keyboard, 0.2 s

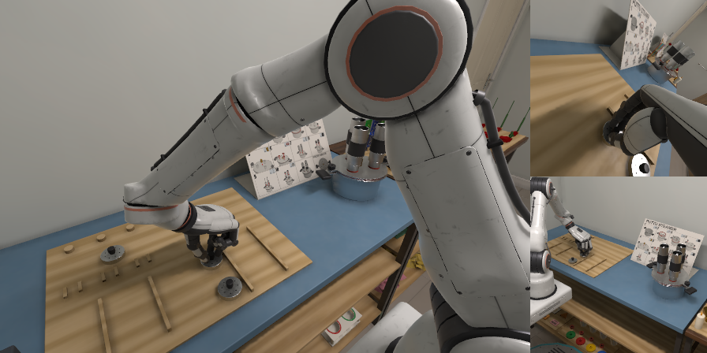R -136 527 494, 0 100 1, 56 0 83, 11, tips 22 48 177, 34 78 178, 9 83 178, -14 58 94, -30 55 84. Base. Camera 571, 1 50 86, 100 -2 0

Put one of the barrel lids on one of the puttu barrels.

> r2 x11 thumb 0 5 -1 middle 0 -2 0 ring 0 0 -4 little 1 1 -3
